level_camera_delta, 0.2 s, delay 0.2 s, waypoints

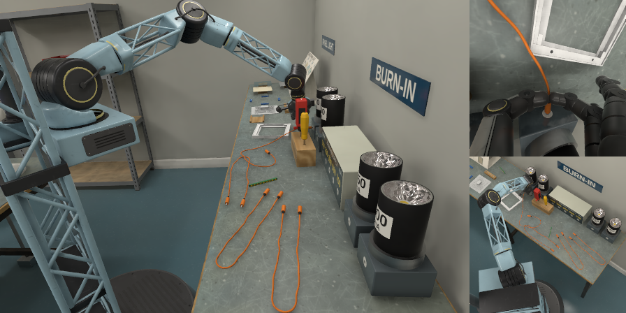R 274 508 1326, 17 93 33, 3 -34 94, 0, tips 0 -10 158, 30 96 176, 0 11 160, -30 96 176. Base. Camera 547, -4 43 90, 100 8 0

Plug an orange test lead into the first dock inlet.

R504499503500494500500t500506496i500500500m500489494r500499501 B500500500
